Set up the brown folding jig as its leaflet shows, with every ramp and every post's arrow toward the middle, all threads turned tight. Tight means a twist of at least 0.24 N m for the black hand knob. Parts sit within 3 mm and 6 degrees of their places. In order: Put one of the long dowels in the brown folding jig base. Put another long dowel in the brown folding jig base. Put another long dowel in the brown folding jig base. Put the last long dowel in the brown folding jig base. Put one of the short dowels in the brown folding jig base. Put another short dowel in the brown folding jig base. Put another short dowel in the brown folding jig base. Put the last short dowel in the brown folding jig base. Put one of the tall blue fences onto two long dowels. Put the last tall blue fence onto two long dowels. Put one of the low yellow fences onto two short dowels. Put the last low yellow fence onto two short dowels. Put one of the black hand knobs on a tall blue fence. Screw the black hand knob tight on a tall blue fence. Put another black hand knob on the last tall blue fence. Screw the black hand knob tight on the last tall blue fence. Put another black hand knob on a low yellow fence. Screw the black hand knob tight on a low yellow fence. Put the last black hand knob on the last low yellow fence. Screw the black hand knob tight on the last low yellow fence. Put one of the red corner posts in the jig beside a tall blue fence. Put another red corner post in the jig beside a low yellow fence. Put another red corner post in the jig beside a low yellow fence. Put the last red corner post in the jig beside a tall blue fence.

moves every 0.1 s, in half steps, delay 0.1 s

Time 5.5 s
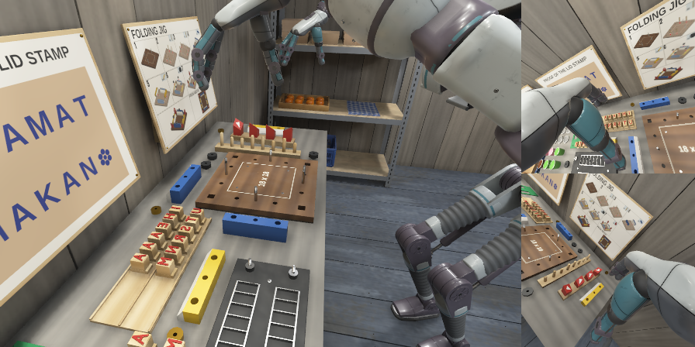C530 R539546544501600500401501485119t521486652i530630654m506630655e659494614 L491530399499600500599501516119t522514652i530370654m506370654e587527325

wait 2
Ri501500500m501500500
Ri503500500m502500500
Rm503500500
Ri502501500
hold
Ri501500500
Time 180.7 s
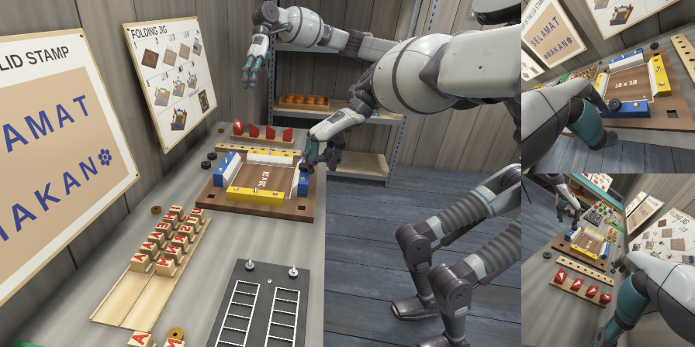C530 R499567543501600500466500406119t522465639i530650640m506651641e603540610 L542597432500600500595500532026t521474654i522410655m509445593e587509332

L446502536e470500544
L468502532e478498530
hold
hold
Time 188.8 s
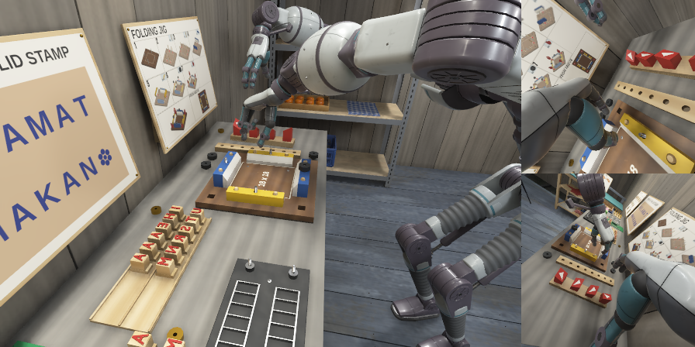C530 R499567543501600500466500406119t522465639i530650640m506651641e603539610 L492592471476595478578505438026t522475654i522410655m508446593e571508363

L418528556482520512500e470524588
L418536548484516510500e472536582
L422538536486514510500e478538570
L434542524490512508500e482540556
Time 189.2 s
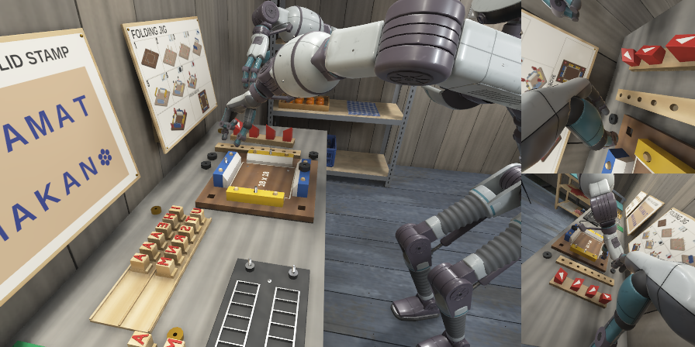C530 R499567543501600500466500406119t522465639i530650640m506651641e603539610 L474598483466589470569501428026t522475654i522410655m508446593e564513383

L448534514494508506500
L464526506496504504500
L476516504
hold
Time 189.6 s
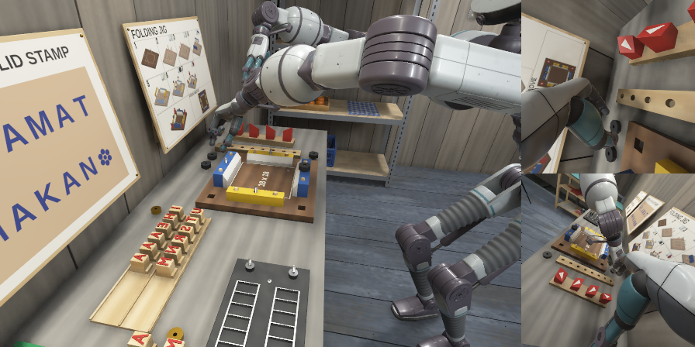C530 R499567543501600500466500406119t522465639i530650640m506651641e603540610 L464604485462586467566499425026t522475654i522410655m508446593e561520393

hold
hold
hold
hold
hold
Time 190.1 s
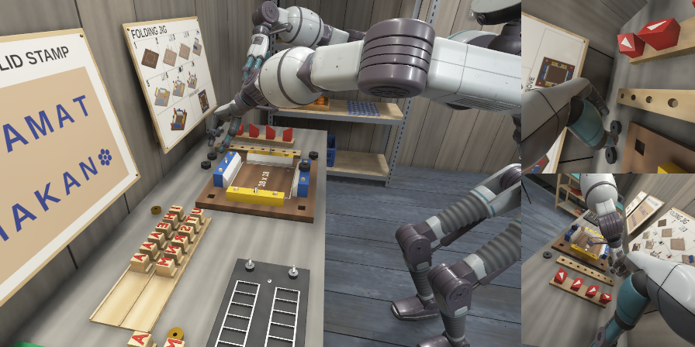C530 R499567543501600500466500406119t522465639i530650640m506651641e603540610 L463605486462586467565500424026t522475654i522410655m508446593e561522393

hold
L492518492
L486534484
L486536484500498500500
L490526488e498510502
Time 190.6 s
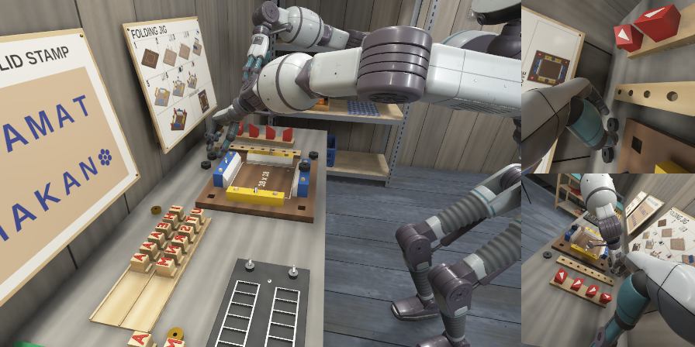C530 R499567543501600500466500406119t522465639i530650640m506651641e603540610 L461610483462586467566500425026t522475654i522410655m508446593e560524393

L496514494
L498502500
hold
hold
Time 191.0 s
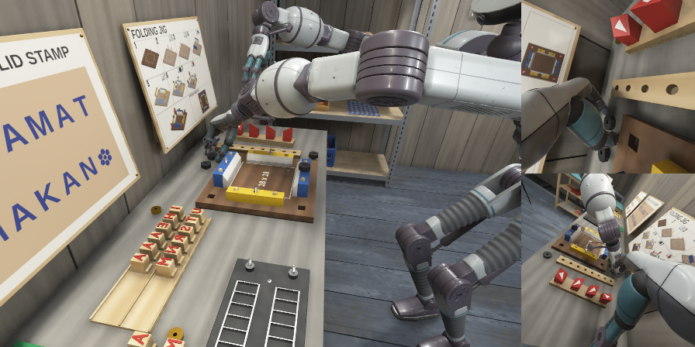C530 R499567543501600500466500406119t522465639i530650640m506651641e603540610 L460612482462586467566500425026t522475654i522410655m508446593e560526393

Lt500497500i500503500
Lt500494500i500506500
Li500506500
Lt499495500i500506500
Lt500495500i501506500
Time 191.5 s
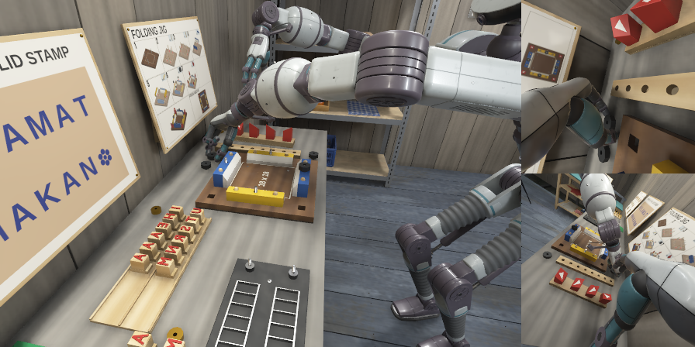C530 R499567543501600500466500406119t522465639i530650640m506651641e603540610 L460612482462586467566500425018t522469653i523415655m508446593e560526393

Lt500495500i501506500
Lt500498499i500503499
Lt500495498i500506498m500500498
Lt501491497i501509497m501501496
Lt501490498i501509498
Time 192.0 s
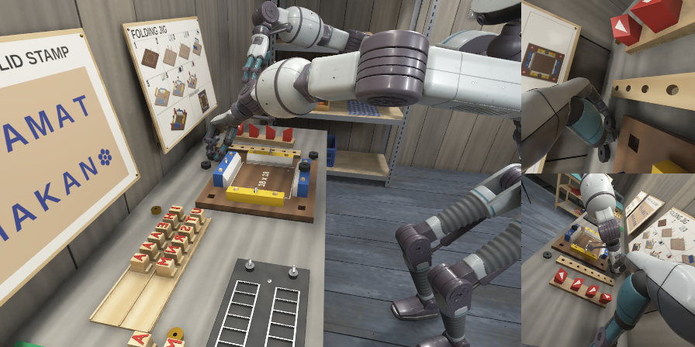C530 R499567543501600500466500406119t522465639i530650640m506651641e603540610 L460612482462586467566500425015t521468653i523418655m508446592e560526393

L500496498m500500496
L502474496m500500496
L504448492i501509498m500500496
Re498500500 L512430474m500500496e512452466
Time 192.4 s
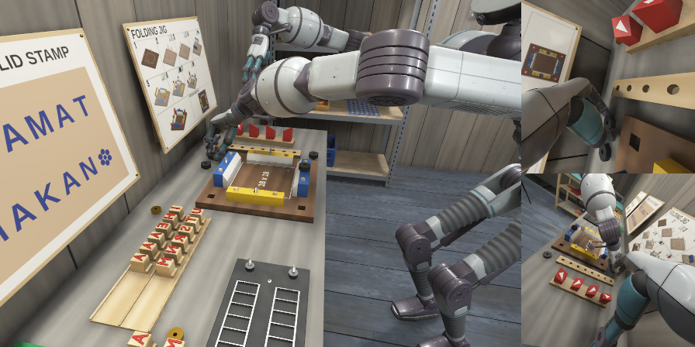C530 R499567543501600500466500406119t522465639i530650640m506651641e603540610 L460610482462586467566500425014t521467653i523419655m509446587e560525392

L522424454500498500500e518444448
L530432434502484500500m500500496e522442442
L534450420500472498500e524446446
L536464416500464498500e522458452
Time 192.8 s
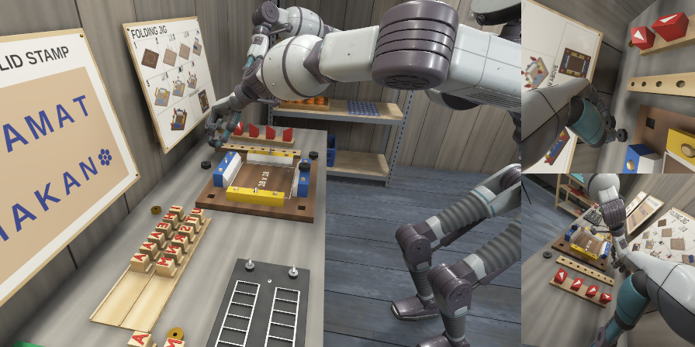C530 R499567543501600500466500406119t522465639i530650640m506651641e603540610 L465595473463586465570501428014t521467653i523419655m509446582e564514382

L536474416500460498500m500498498e516488446
L534486424498464498500e512506448
L526492436498474500500e512496462
L520508458498484500500
